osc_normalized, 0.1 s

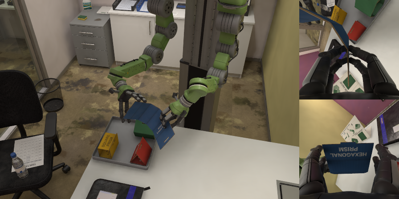R 587 -36 340, 52 83 -21, 36 -44 -83, 126, tips 19 -74 147, 18 74 146, -18 74 147, -18 -74 147. L 532 113 283, 36 -43 -83, -67 50 -55, 0, tips 18 3 146, 18 -9 146, -18 -8 145, -18 5 146. Base. Camera 1363 602 1250, -63 -44 -64, -55 83 -2

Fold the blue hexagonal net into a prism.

[0.000, 0.000, 0.000, 0.000, 0.000, 0.000, -1.00, 0.000, 0.000, 0.000, 0.000, 0.000, 0.000, 0.000, 0.000, 0.000, 0.000, 0.000, 0.000, 0.000, 0.000, 0.000, 0.000, 0.000, 0.000, 1.00, 0.000, 0.000, 0.000, 0.000, 0.000, 0.000, 0.000, 0.000, 0.000, 0.000, 0.000, 0.000, 0.000, 0.000, 0.000]
